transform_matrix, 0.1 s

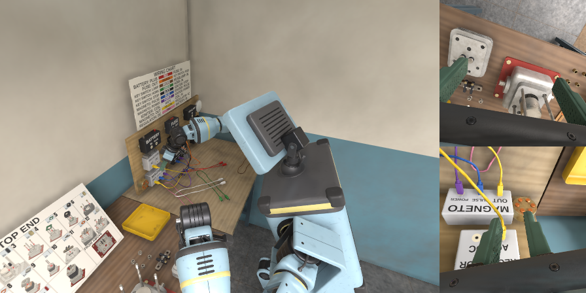R 710 -137 176, 43 11 -90, -25 97 0, 29. L 340 335 229, 0 0 -100, -1 100 0, 110. Base. Camera 194 680 870, 22 -83 -52, -96 -28 4
right matrix: -0.867 -0.249 0.431 0.710 -0.223 0.968 0.111 -0.137 -0.445 0.000 -0.895 0.176; gripper: 0.029
left matrix: -1.000 -0.009 0.001 0.340 -0.009 1.000 0.003 0.335 -0.001 0.003 -1.000 0.229; gripper: 0.110
base: 0.000 0.000 0.000

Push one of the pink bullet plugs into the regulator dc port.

right matrix: -0.781 -0.492 0.385 0.689 -0.438 0.870 0.225 -0.129 -0.446 0.007 -0.895 0.164
left matrix: -1.000 -0.009 0.001 0.340 -0.009 1.000 0.003 0.336 -0.001 0.003 -1.000 0.229
